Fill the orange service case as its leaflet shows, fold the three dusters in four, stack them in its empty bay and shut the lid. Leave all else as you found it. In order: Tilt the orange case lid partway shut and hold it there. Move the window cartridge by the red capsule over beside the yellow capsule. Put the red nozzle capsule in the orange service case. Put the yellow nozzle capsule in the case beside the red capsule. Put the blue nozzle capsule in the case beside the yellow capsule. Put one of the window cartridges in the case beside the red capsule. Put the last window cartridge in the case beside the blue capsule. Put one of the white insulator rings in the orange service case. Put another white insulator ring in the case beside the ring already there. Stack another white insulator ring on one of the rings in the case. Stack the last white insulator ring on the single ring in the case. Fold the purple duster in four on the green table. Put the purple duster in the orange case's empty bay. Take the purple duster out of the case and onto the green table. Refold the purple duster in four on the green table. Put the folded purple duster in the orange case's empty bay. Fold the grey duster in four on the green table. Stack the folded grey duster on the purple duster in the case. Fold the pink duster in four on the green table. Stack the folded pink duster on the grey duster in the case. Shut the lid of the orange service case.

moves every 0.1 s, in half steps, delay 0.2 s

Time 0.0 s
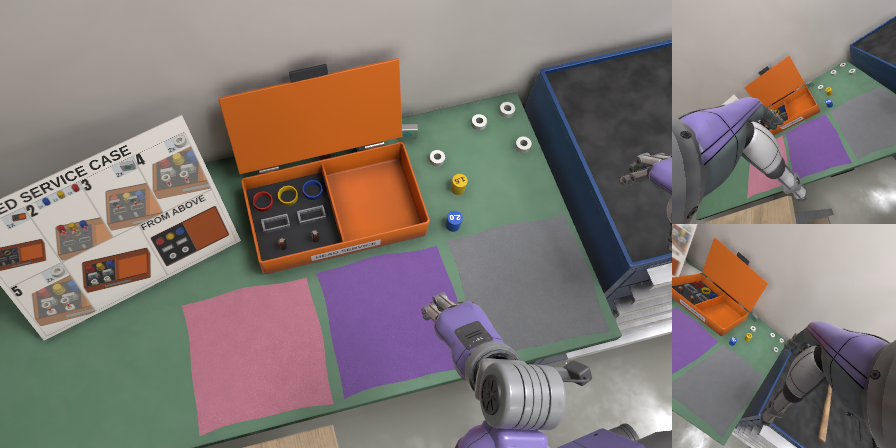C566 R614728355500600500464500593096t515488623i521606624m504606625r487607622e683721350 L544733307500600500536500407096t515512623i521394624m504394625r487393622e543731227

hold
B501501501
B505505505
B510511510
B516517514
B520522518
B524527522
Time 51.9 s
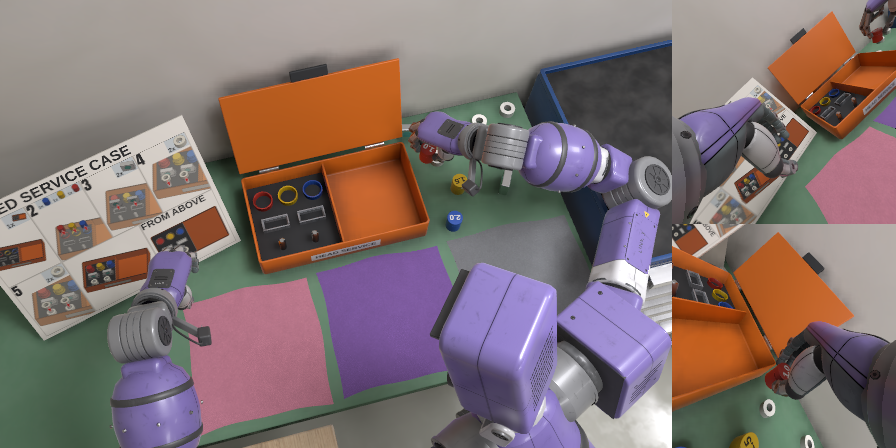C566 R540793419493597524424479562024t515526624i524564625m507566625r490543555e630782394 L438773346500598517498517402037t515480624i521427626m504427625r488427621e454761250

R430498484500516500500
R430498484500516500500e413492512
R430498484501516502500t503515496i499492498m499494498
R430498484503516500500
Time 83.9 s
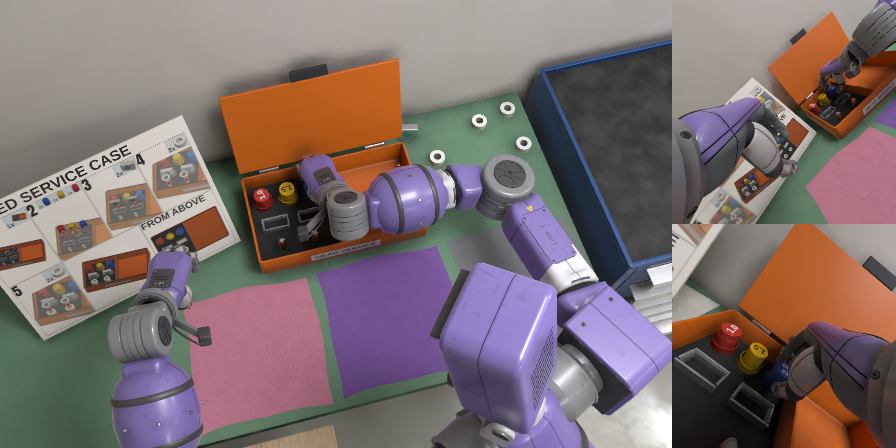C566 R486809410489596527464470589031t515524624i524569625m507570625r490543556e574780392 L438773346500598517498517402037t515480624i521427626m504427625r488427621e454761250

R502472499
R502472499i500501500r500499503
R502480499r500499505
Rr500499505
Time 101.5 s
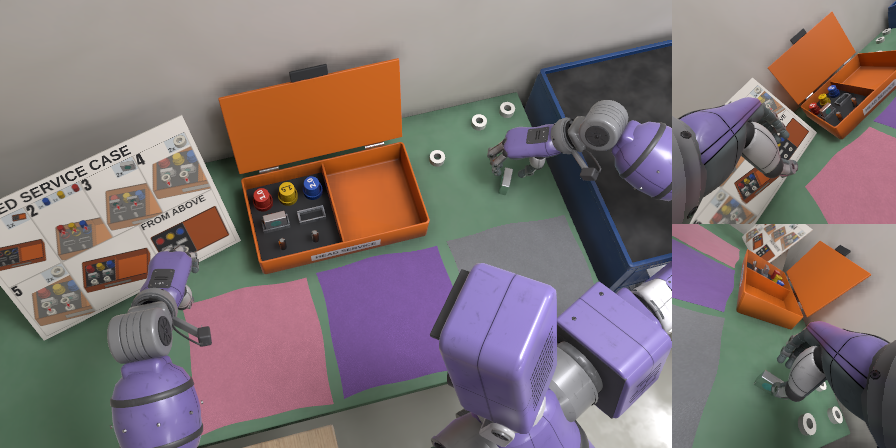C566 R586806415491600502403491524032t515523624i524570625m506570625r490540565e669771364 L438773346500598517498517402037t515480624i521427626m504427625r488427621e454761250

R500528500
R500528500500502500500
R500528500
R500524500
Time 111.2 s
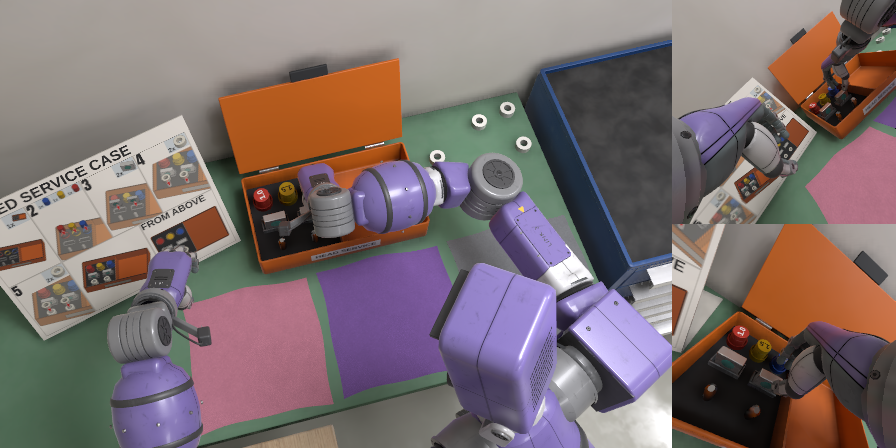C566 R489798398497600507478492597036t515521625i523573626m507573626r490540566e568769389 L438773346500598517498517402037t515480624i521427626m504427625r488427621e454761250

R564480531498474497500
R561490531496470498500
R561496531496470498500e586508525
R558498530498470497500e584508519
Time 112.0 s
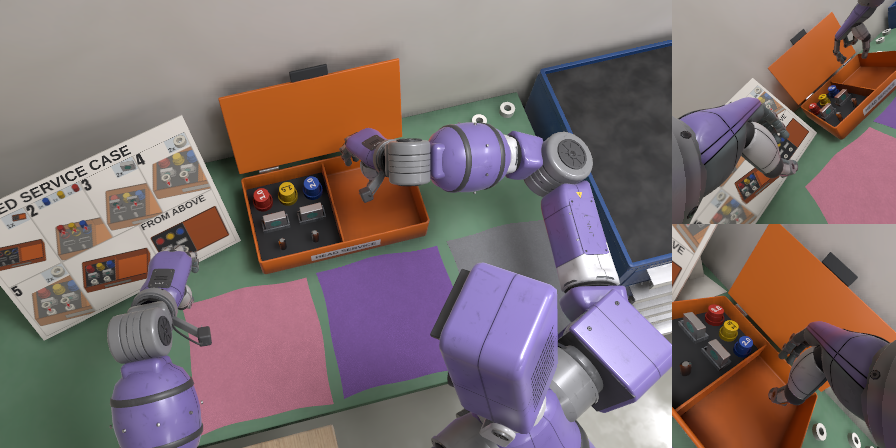C566 R514792410497600504442495581049t515515624i524579626m507579625r490540566e601771398 L438773346500598518498518402037t515480624i521427626m504427625r488427621e454760249

R555500530496470498500
R559500532496470498500
R559502532498472497500
R562504532499470498500
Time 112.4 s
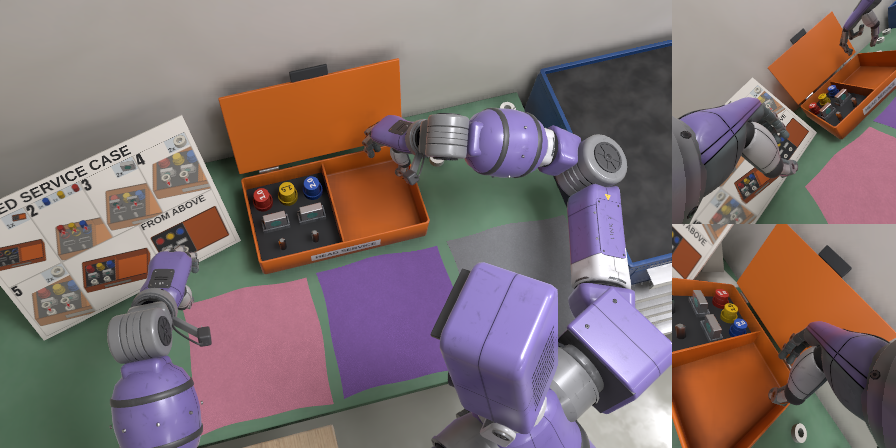C566 R526793416498600502425498567049t515515624i524579626m507579625r490540566e616773397 L438773346500598517498517402037t515480624i521427626m504427625r488427621e454760249

R562508532499470498500
R565512537499470498500
R564522538499474498500
R560532536499480498500
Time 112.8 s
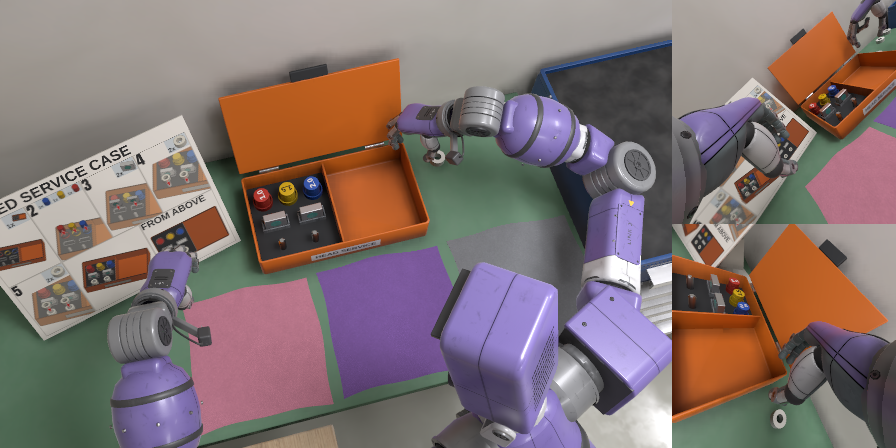C566 R540794423499600501413499549049t515515624i524579626m507579625r490540566e628776394 L438773346500598518498518402037t515480624i521427626m504427625r488427621e454760249

R554540535499484498500
R546550531500488500500
R524564520500492500500
R504568509
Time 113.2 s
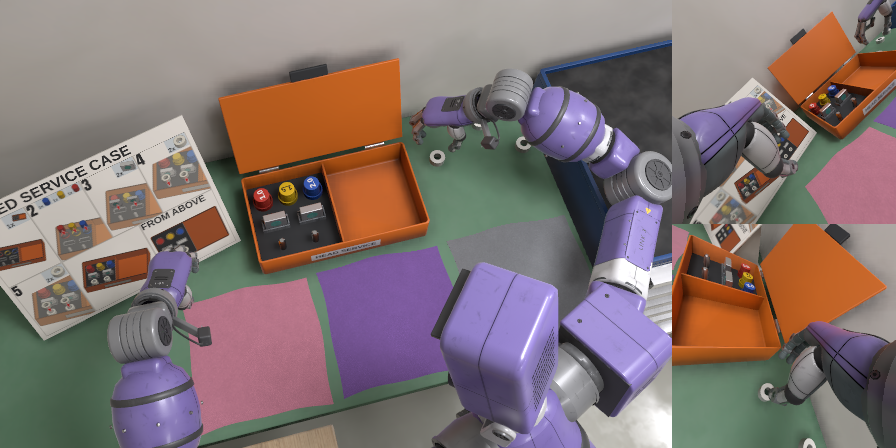C566 R552804431500600500407500537049t515515624i524579626m507579625r490540566e637779391 L438773346500598517498517402037t515480624i521427626m504427625r488427621e454760249

R497546502e508506497
hold
hold
hold
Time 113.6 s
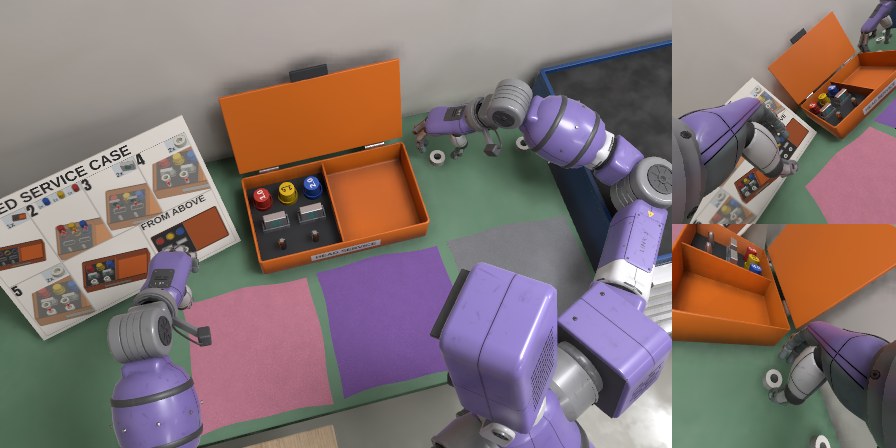C566 R552812431500600500407500536049t515515624i524579626m507579625r490540566e639781390 L438773346500598517498517402037t515480624i521427626m504427625r488427621e454761250

R498510501
R498520501
R500526500
R502526499
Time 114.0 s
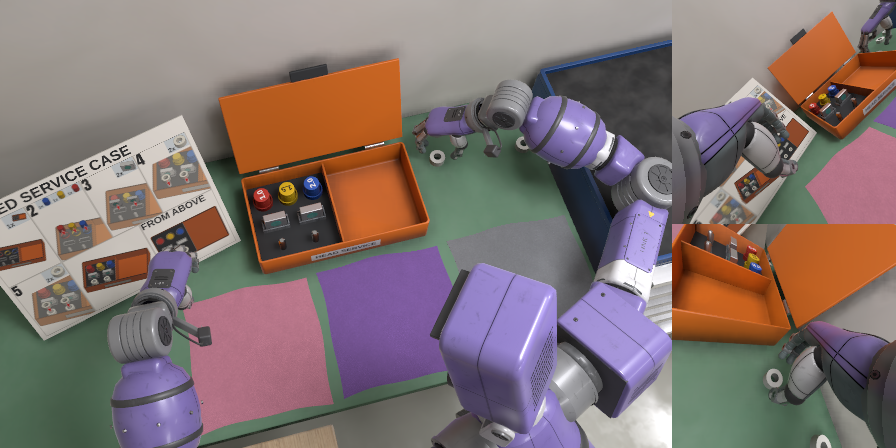C566 R552814431500600500407500536049t515515624i524579626m507579625r490540566e639781390 L438773346500598517498517402037t515480624i521427626m504427625r488427621e454761250

R502524499
R500522500
R500514500
hold
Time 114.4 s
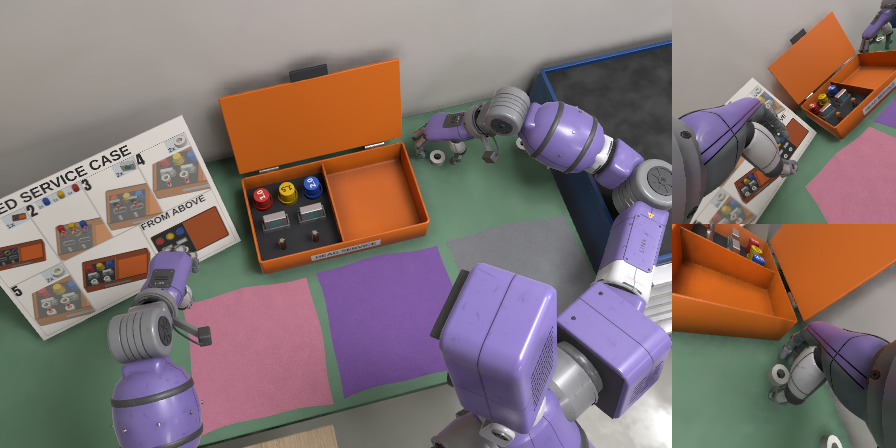C566 R552819431500600500407500536049t515515624i524579626m507579625r490540566e640782390 L438773346500598517498517402037t515480624i521427626m504427625r488427621e454761250

hold
R500500500t500503500i500497500m500497500
Rt500506500i500495500m500495500
Ri500494500
Rt500504500i500494500m500495500
Rt500503500i500494500m500495500
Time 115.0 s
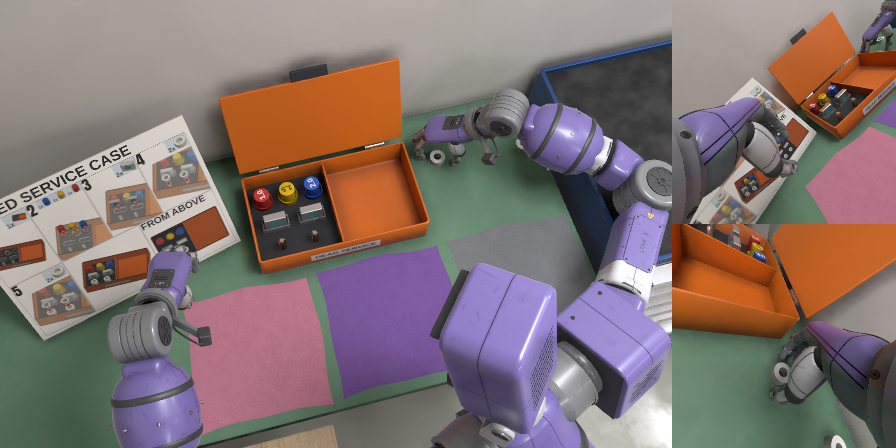C566 R552819431500600500407500536042t515518624i524576626m507575625r490540566e640783390 L438773346500598517498517402037t515480624i521427626m504427625r488427621e454761250

Rt499503500i500494500m500495500
Rt499503500i500494500m500495500
Rt500504500i500494500m500495500
Rt500504500i500494500m500495500
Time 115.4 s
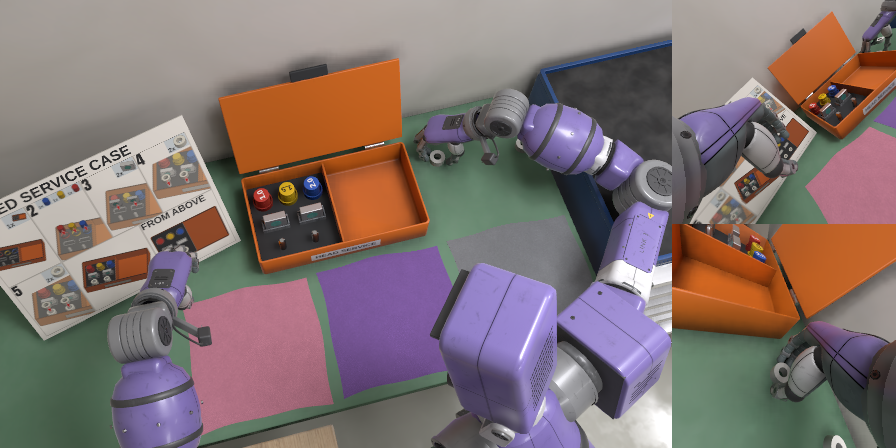C566 R552819431500600500407500536031t515522624i524567626m507569625r490540566e640783390 L438773346500598517498517402037t515480624i521427626m504427625r488427621e454761250

Rt500499500i500493499m500495500
Rt500503499i499497499m500499499
Rt501510498i499497499m499498499r500501498
Rt502517496i499496498m499497498r500500497
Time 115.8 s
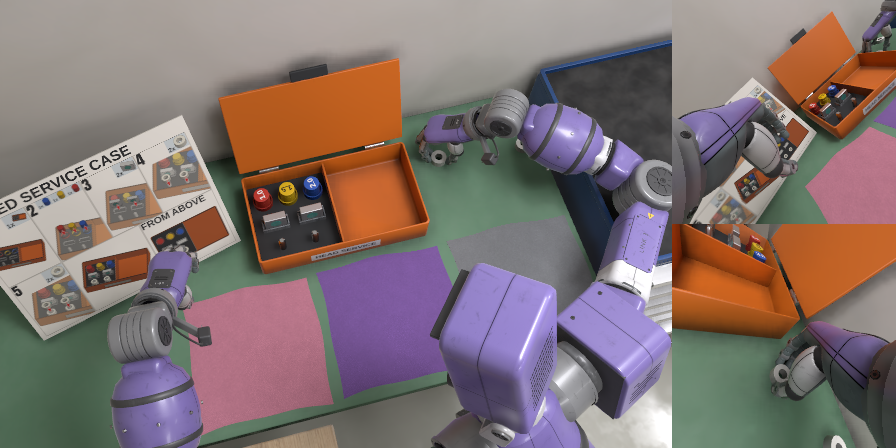C566 R552819431500600500407500536027t515522625i524562626m507565626r490540566e640783390 L438773346500598517498517402037t515480624i521427626m504427625r488427621e454761250

Ri499494498m500495498
Rt501515497i499492498m500493498r500500497
Ri498491498r500500497
Rt501513497
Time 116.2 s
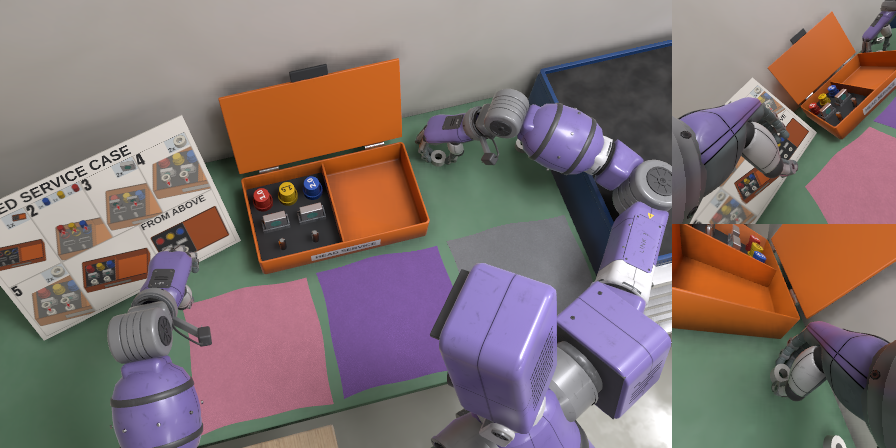C566 R552819431500600500407500536025t515525624i524564626m506566625r490540563e640783390 L438773346500598517498517402037t515480624i521427626m504427625r488427621e454761250

Rr500500497
hold
R500498500
R500488500t502515497r500501498
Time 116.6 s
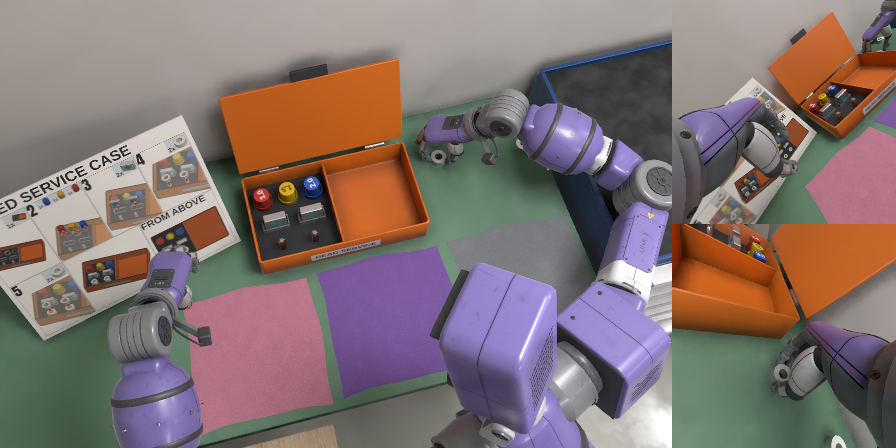C566 R552819431500600500407500536025t515525624i524563626m506565625r490540560e640783390 L438773346500598517498517402037t515480624i521427626m504427625r488427621e454761250

R500474500
R500454500
R500438500r500501498
R497428500
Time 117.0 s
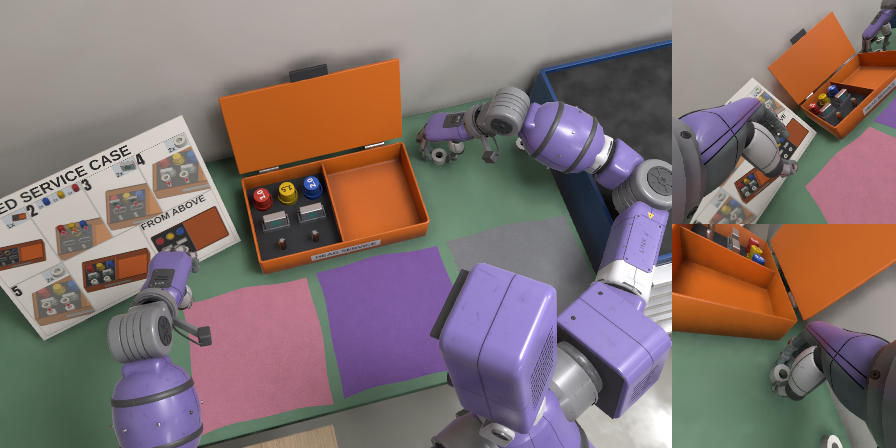C566 R552816431500600500407500536025t515525624i524563626m506565625r490541557e639781390 L438773346500598517498517402037t515480624i521427626m504427625r488427621e454761250

R494428495
R477444482
R459458470e466484514
R447474464e462484515
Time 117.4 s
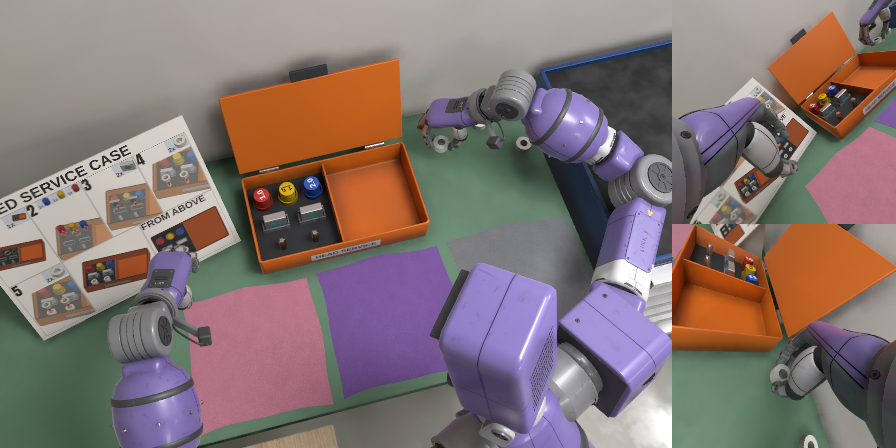C566 R551801430500600500407500536025t515525624i524563626m506565625r490542556e635778392 L438773346500598517498517402037t515480624i521427626m504427625r488427621e454761250

R441482458
R439490455
R440494457
R441498458
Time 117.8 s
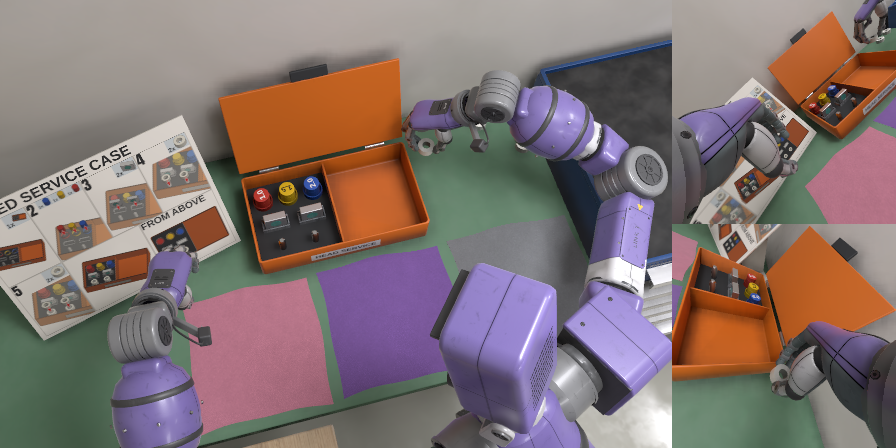C566 R540796422500600500407500536024t515525624i524563626m506565625r490542556e627776395 L438773346500598517498517402037t515480624i521427626m504427625r488427621e454761250

R441500458
R441500458
R440498457t501514496r500501500
R440498457e447490505
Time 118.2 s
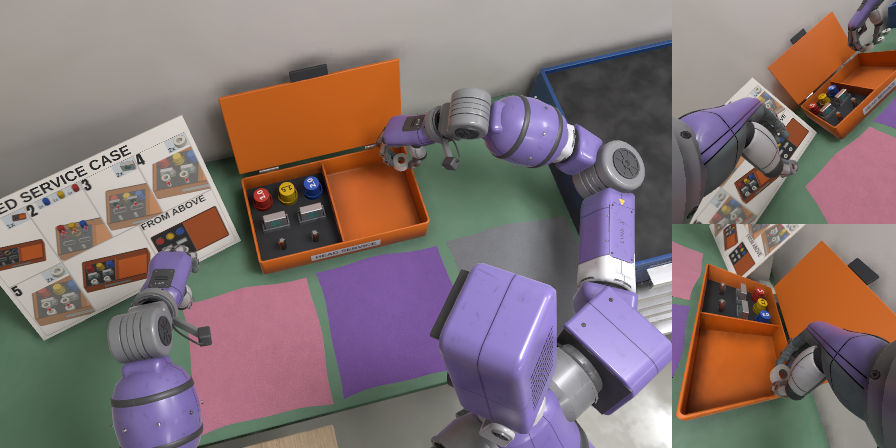C566 R527796413500600500407500536024t515525624i524563626m506565625r490542556e617776397 L438773346500598517498517402037t515480624i521427626m504427625r488427621e454761250

R441500458e451488503
R441500458
R440500457
R441500458
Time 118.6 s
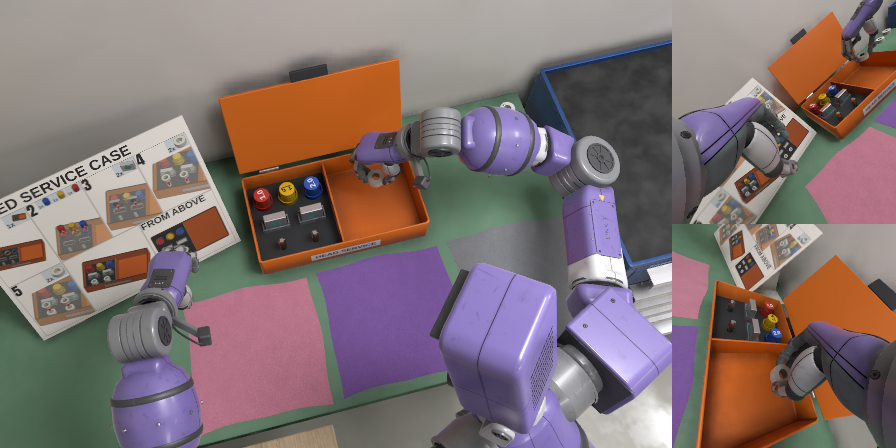C566 R514795405500600500407500536024t515525624i524563626m506565625r490543556e605774398 L438773346500598517498517402037t515480624i521427626m504427625r488427621e454761250

R441500458
R441500458
R440500459
R438502461
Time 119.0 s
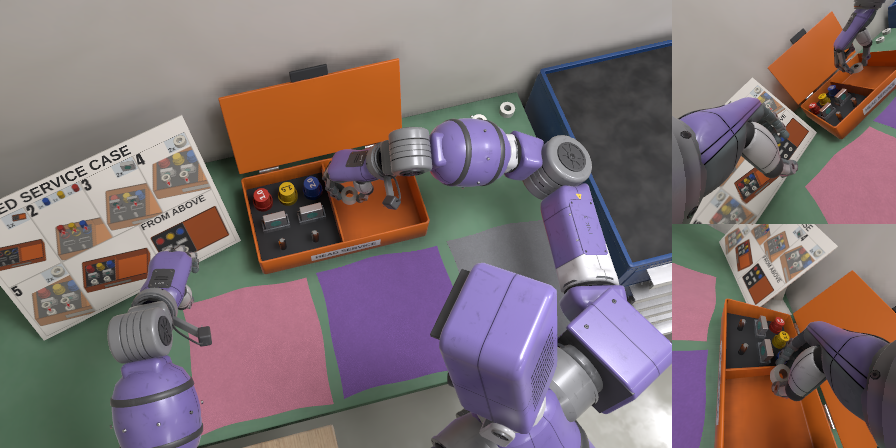C566 R500795395500600500407500536024t515525624i524563626m506565625r490543556e593773397 L438773346500598517498517402037t515480624i521427626m504427625r488427621e454761250

R439504462e440490484
R437506466e440488481
R435508467
R434510469
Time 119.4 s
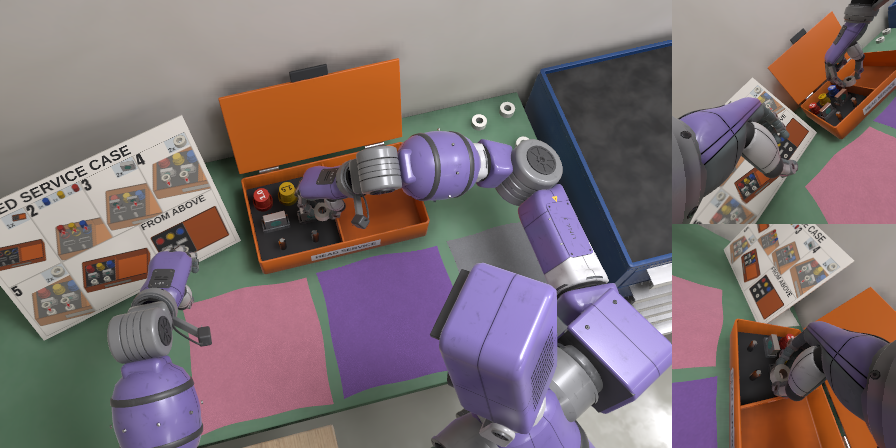C566 R488796388500600500407500536024t515525624i524563626m506565625r490543556e579772394 L438773346500598517498517402037t515480624i521427626m504427625r488427621e454761250

R435516470
R451534479
R468548486
R484534494
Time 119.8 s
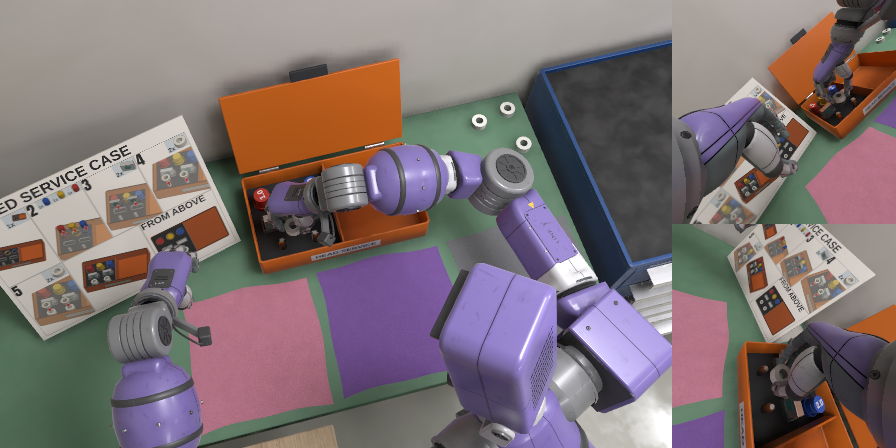C566 R475799381500600500407500536024t515525624i524563626m506565625r490543556e567773389 L438773346500598517498517402037t515480624i521427626m504427625r488427621e454761250

R496512498
hold
hold
R498502501
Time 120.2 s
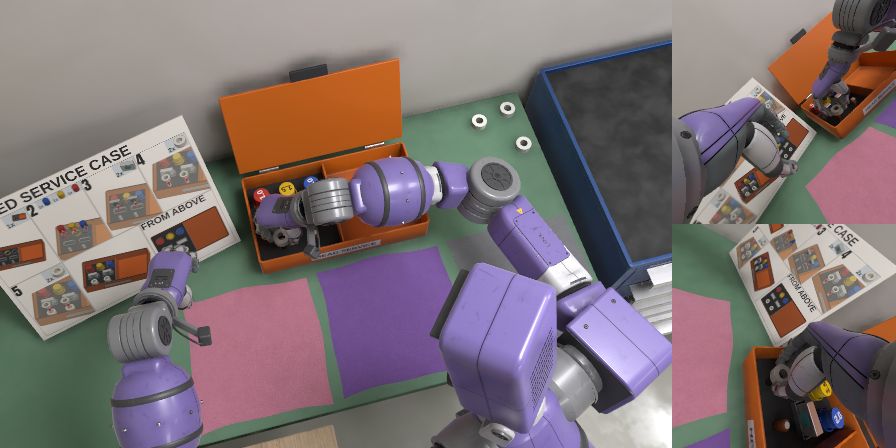C566 R472805380500600500407500536024t515525624i524563626m506565625r490543556e566775388 L438773346500598517498517402037t515480624i521427626m504427625r488427621e454761250

R497502500
R498504497
R499508498
R500512500
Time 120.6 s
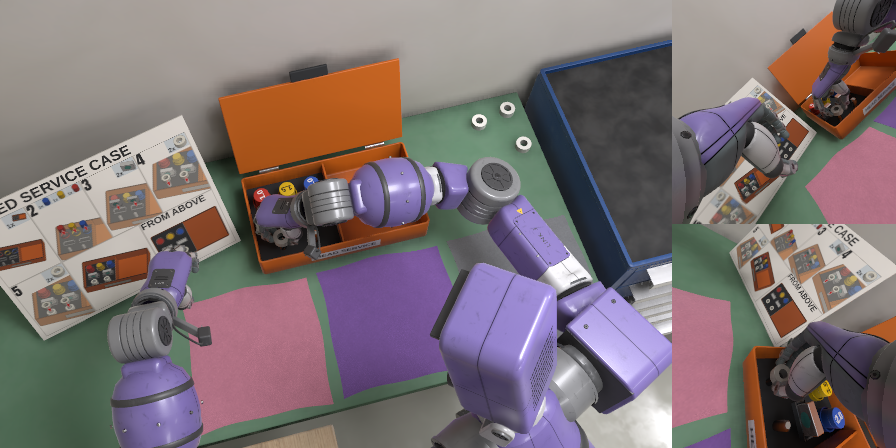C566 R472805380500600500407500536024t515525624i524563626m506565625r490543556e566775388 L438773346500598517498517402037t515480624i521427626m504427625r488427621e454761250

R500512500
R500512500
R500512500
R500514500
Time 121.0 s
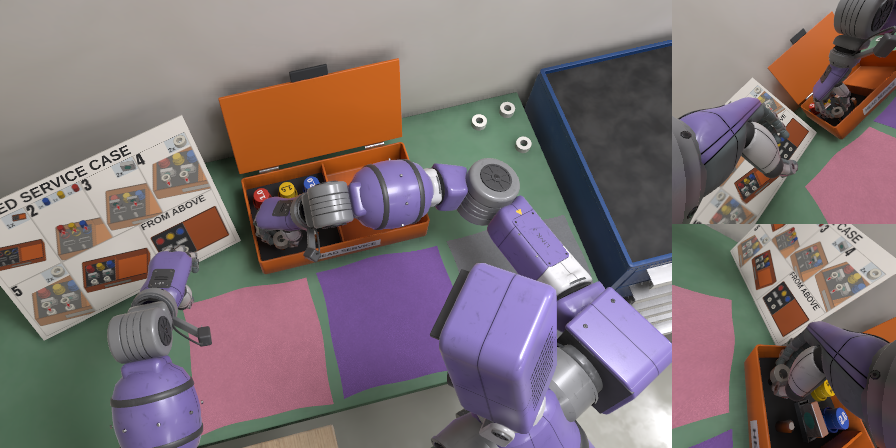C566 R471807380500600500407500536024t514525624i523563626m506565625r490543556e566777388 L438773346500598517498517402037t515480624i521427626m504427625r488427621e454761250

R500512500
R500512500
R500512500e504500502
R500512500
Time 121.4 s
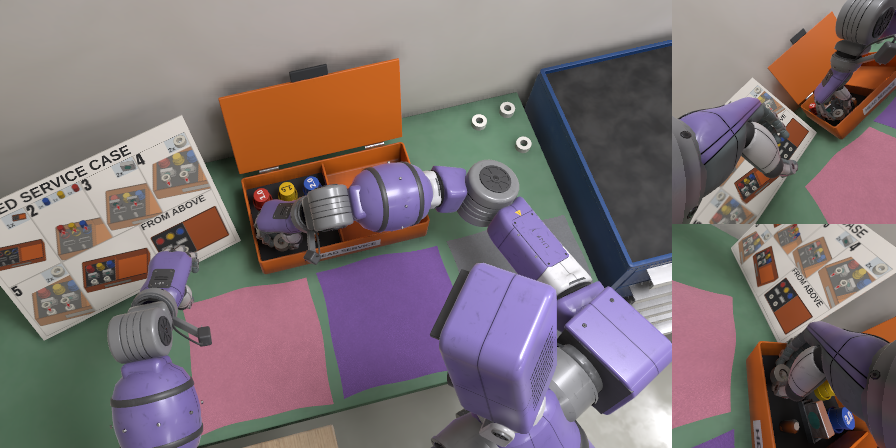C566 R471810380500600500407500536024t514525624i523563626m506565625r490543556e566778388 L438773346500598517498517402037t515480624i521427626m504427625r488427621e454761250

R500510500
R500508500
hold
hold
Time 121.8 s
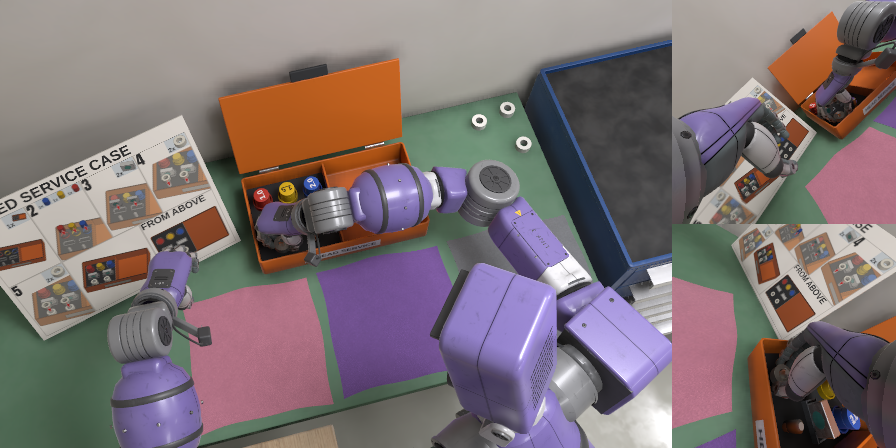C566 R471812380500600500407500536024t514525624i523563626m506565625r490543556e567779388 L438773346500598517498517402037t515480624i521427626m504427625r488427621e454761250

hold
Rt500507499i500496499m500497499
Rt500499500i500499500m500499500
Ri500501500m500501500
Rt500499500i499502500m500502500
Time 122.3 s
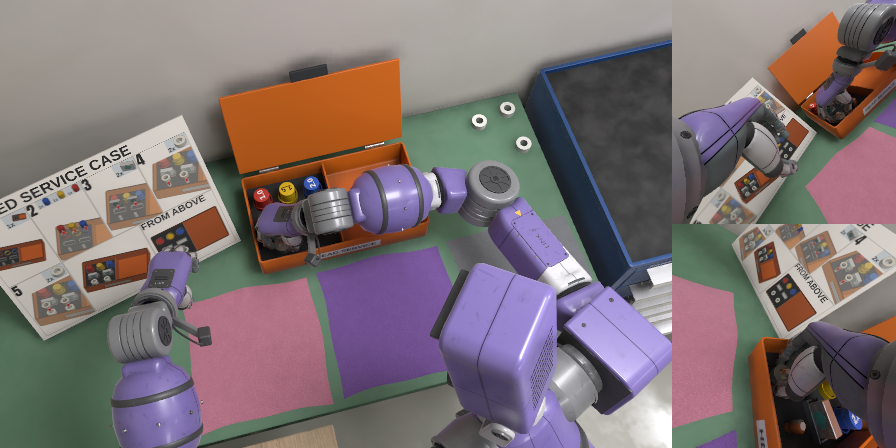C566 R471813380500600500407500536026t514524624i524563626m506566625r490543556e567779388 L438773346500598517498517402037t515480624i521427626m504427625r488427621e454761250

Rt500499500i500503500m500503500
Rt500498500i500503500m500503500
Rt500497500i500504500m500504500
Rt501499500i500506500r500498505
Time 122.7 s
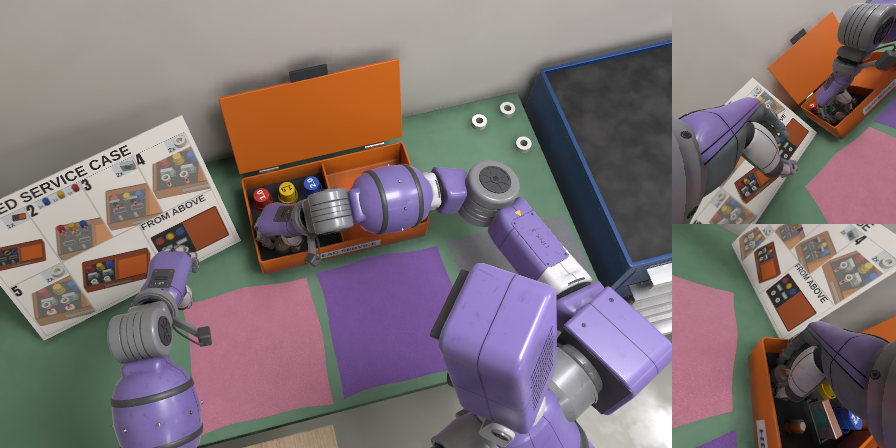C566 R471813380500600500407500536032t514522624i524567626m506569626r490543556e567779388 L438773346500598517498517402037t515480624i521427626m504427625r488427621e454761250

Rt501501500r500497506
Ri500502499r500497507
Rr500499506
hold
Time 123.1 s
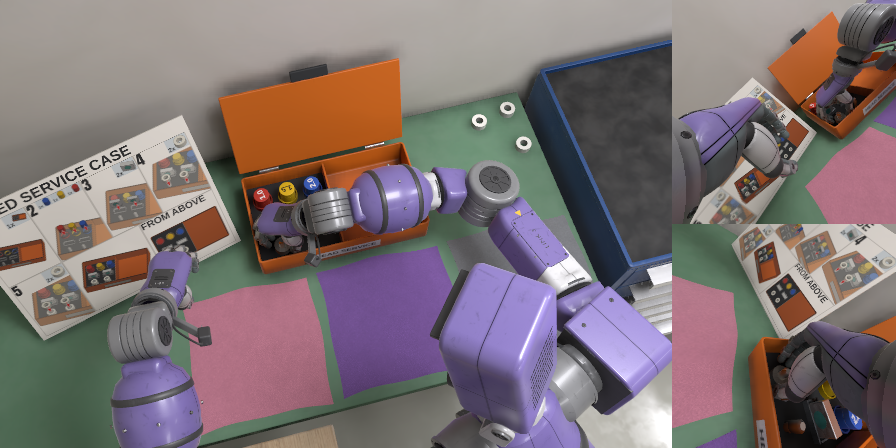C566 R471813380500600500407500536035t515522624i524572626m506571626r490540562e567779388 L438773346500598517498517402037t515480624i521427626m504427625r488427621e454761250

hold
R503496500
R503490500
R502482499
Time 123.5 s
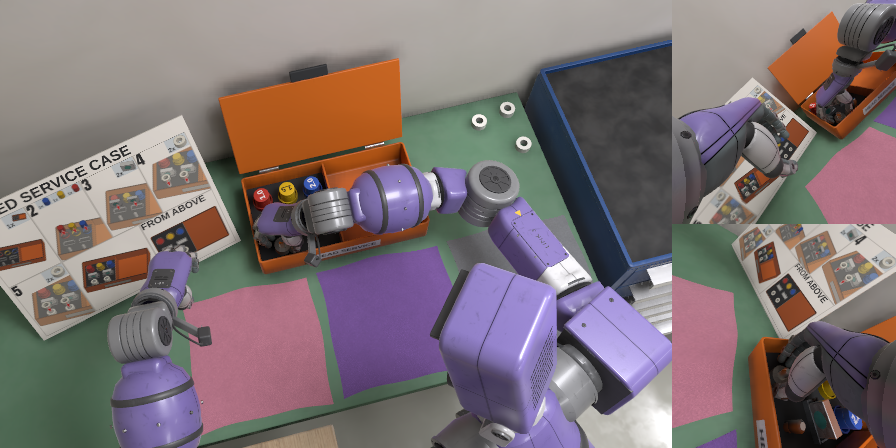C566 R472812380500600500407500536035t515522624i524571625m506572626r490540566e567779388 L438773346500598517498517402037t515480624i521427626m504427625r488427621e454761250

R500476500
R500468500
R500468500
R500478500
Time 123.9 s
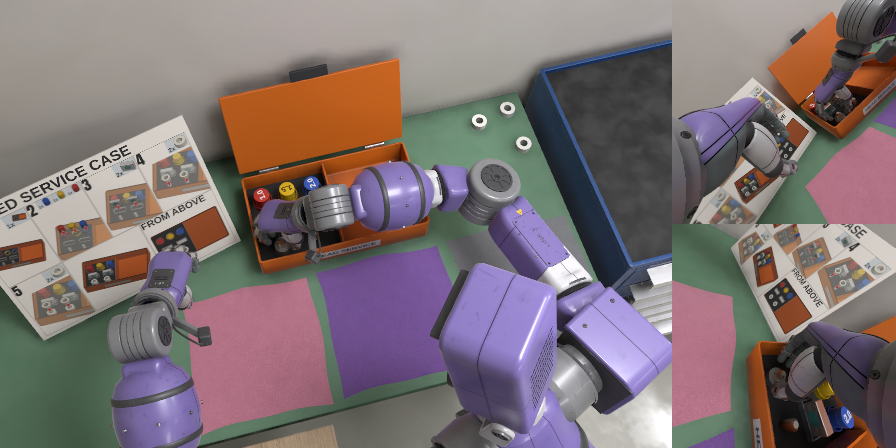C566 R472806380500600500407500536035t515522624i524571625m506572626r490540566e566776388 L438773346500598517498517402037t515480624i521427626m504427625r488427621e454761250

hold
hold
hold
R512470506t500494500i500506500m500506500
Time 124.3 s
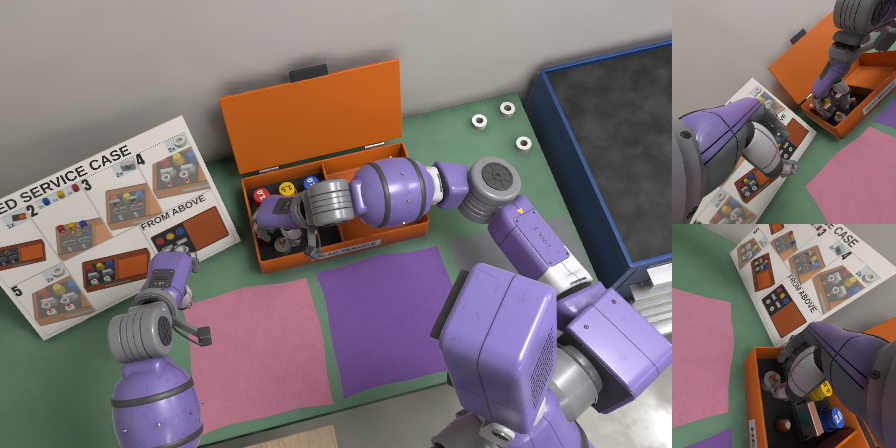C566 R472804380500600500407500536035t515522624i524571625m506572626r490540566e566775388 L438773346500598517498517402037t515480624i521427626m504427625r488427621e454761250

R528442515t500493500i500507500m500507500
R548444527500498500500
R562470532502496499500e555486525
R571486538502494499500e572494530
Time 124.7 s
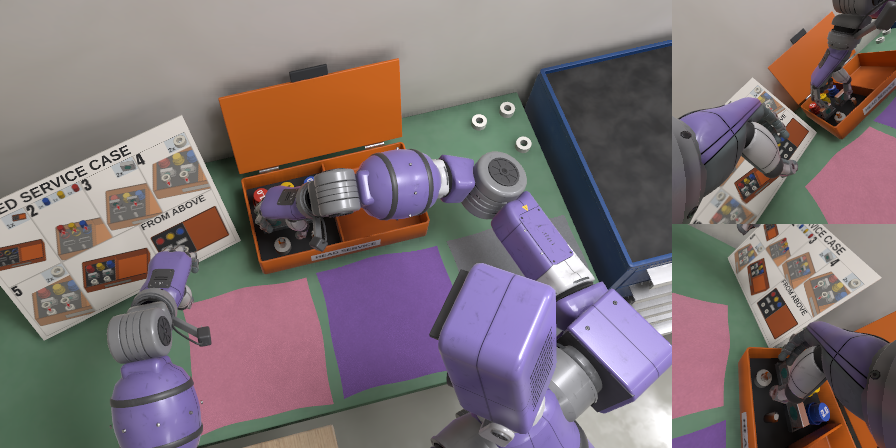C566 R477796383500600500407500536047t515516624i524578625m506578626r490540566e570771390 L438773345500598518498518402037t515480624i521427626m504427625r488427621e454761250

R575490540502494499500
R574494538502494499500
R574494538502494499500
R574496538500494497500
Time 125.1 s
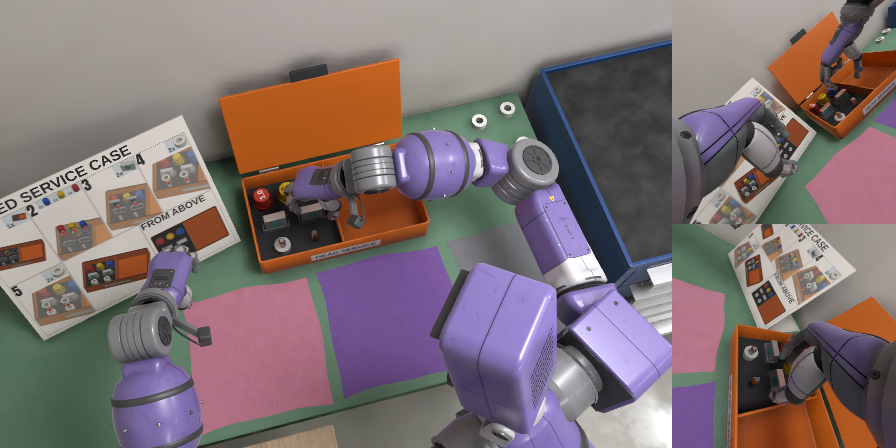C566 R493794391500600502405499532048t515515624i524578625m506578626r490540566e585771396 L438773346500598517498517402037t515480624i521427626m504427625r488427621e454761250

R577498539500494497500
R574498538502494499500
R575498540502494499500
R571498538500494500500e573500500
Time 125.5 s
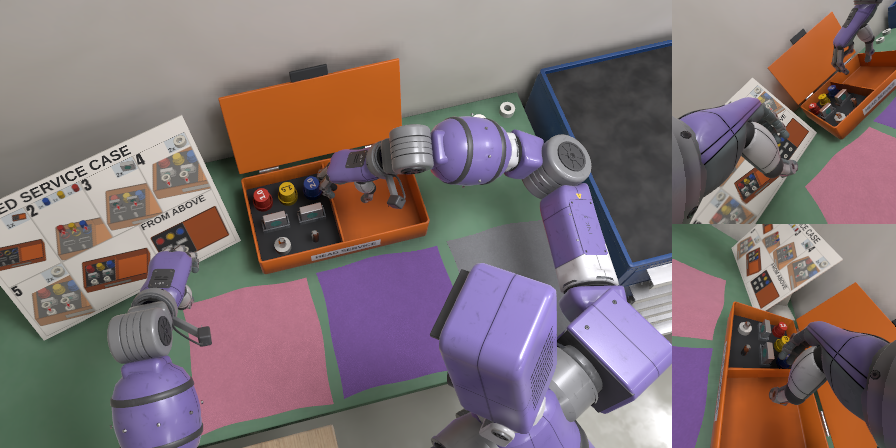C566 R509793399500600503404499527048t515515624i524578625m506578626r490540566e601774398 L438773346500598518498518402037t515480624i521427626m504427625r488427621e454761250

R574498538502494499500
R573496541502494499500
R572500542500494497500
R571500545500494497500
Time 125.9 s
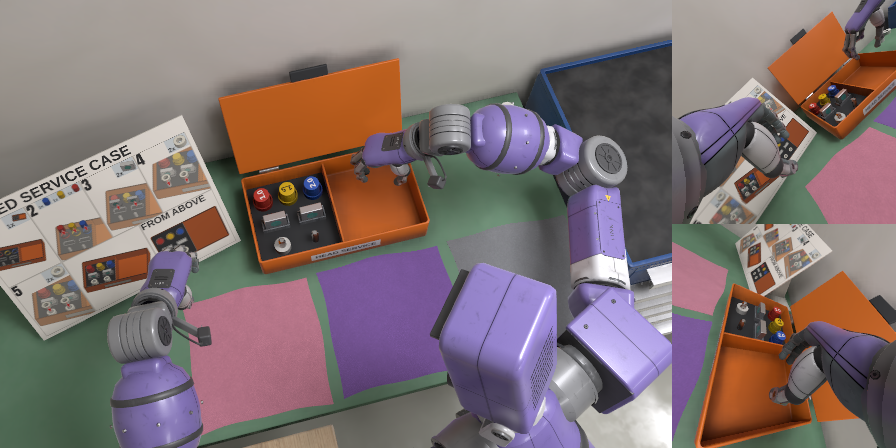C566 R526792408500600505403499522048t515515624i524578625m506578626r490540566e616774397 L438773346500598518498518402037t515480624i521427626m504427625r488427621e454761250

R571502545502494499500
R570502546502494499500
R568506548502492499500
R566506551502492499500
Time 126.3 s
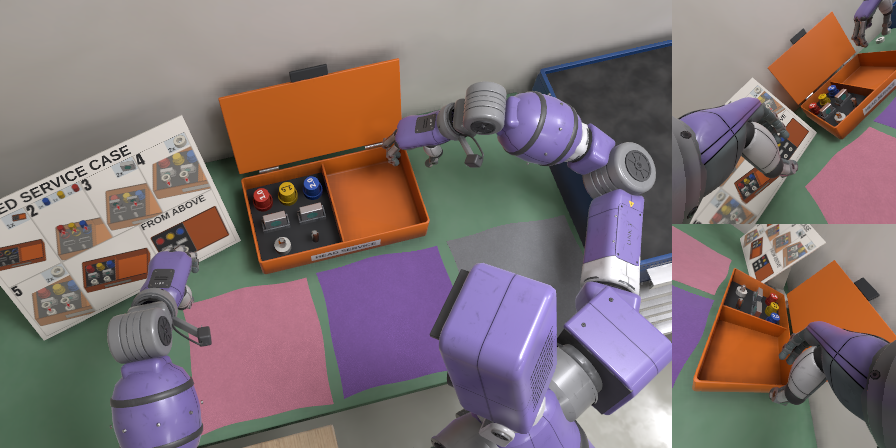C566 R541793418501600506402500518048t515515624i524578625m506578626r490540566e628776395 L438773346500598517498518402037t515480624i521427626m504427625r488427621e454761250

R564508555502492499500
R562510557503492500500e531498488
R559512556504492499500e526498489
R560512558504492499500e519502492
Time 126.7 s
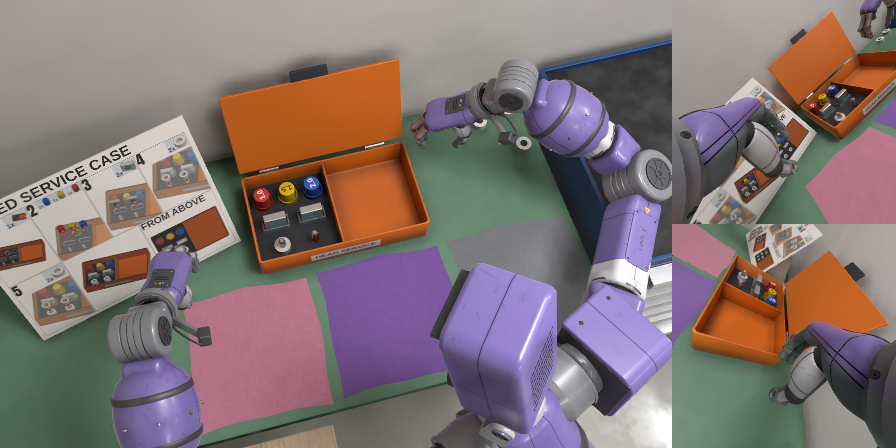C566 R553794428500600507401500512048t515515624i524578625m506578626r490540566e636777392 L438773346500598517498517402037t515480624i521427626m504427625r488427621e454761250

R558514557502492499500e511502495
R559516559502492499500e506498498
R555520557503492498500
R551532555504494499500
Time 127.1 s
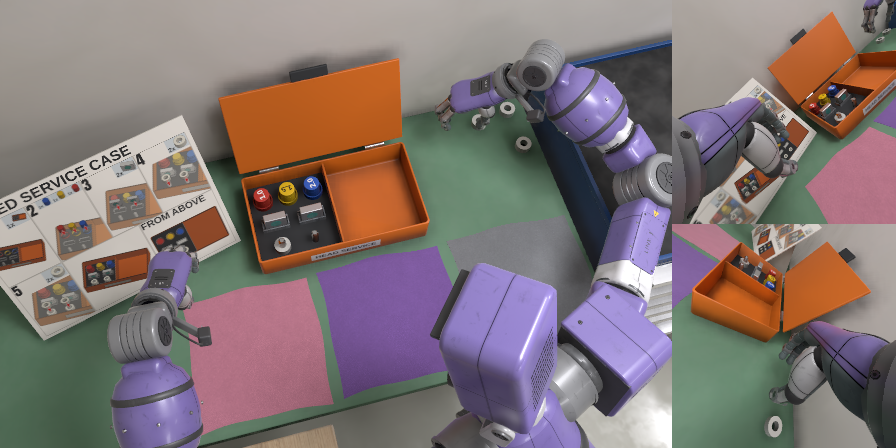C566 R566797440500600509400500506048t515515624i524578625m506578626r490540566e639777390 L438773346500598517498517402037t515480624i521427626m504427625r488427621e454761250

R543546550503494500500
R529560541
R517566534
R507546520
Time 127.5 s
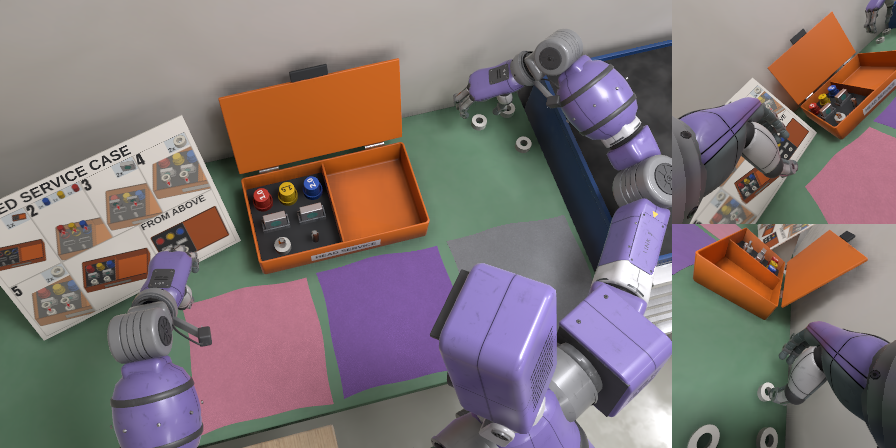C566 R575806451500599510400499502048t515515624i524578625m506578626r490540566e638779390 L438773346500598518498518402037t515480624i521427626m504427625r488427621e454761250

hold
R500500500
hold
hold
